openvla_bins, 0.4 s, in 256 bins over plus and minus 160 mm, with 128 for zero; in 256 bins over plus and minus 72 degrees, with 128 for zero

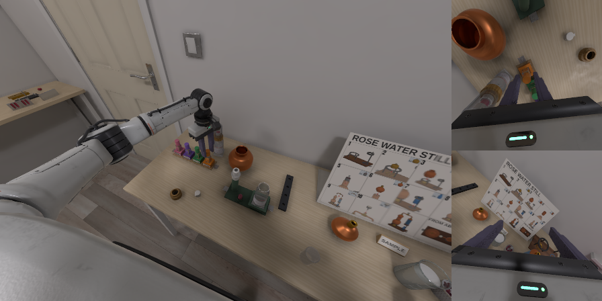R 573 200 202, 27 -18 95, 91 -27 -31, 128. L -84 5 703, 0 70 71, -68 52 -51, 36. Base. Head 20 46. Camera 1341, 0 -70 -72

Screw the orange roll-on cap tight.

128 128 128 128 128 128 255 128 128 128 128 126 126 30 128 128 128 128 128
